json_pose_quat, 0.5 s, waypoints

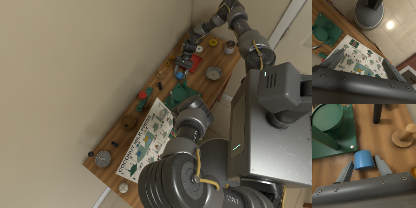R 420 -457 868, 21 57 -80, 93 -36 0, 62. L 325 24 1207, 0 0 -100, -10 100 0, 110. Base. Camera 308 251 1993, 19 -38 -91, -97 -20 -11
{"right": {"position": [0.420, -0.457, 0.868], "rotation": [0.183, -0.781, -0.537, -0.263], "gripper": 0.062}, "left": {"position": [0.325, 0.024, 1.207], "rotation": [0.000, 0.050, -0.999, 0.000], "gripper": 0.110}, "base": [0.000, 0.000, 0.000]}

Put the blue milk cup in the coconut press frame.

{"right": {"position": [0.417, -0.463, 0.866], "rotation": [0.247, -0.741, -0.511, -0.357]}, "left": {"position": [0.325, 0.025, 1.207]}}
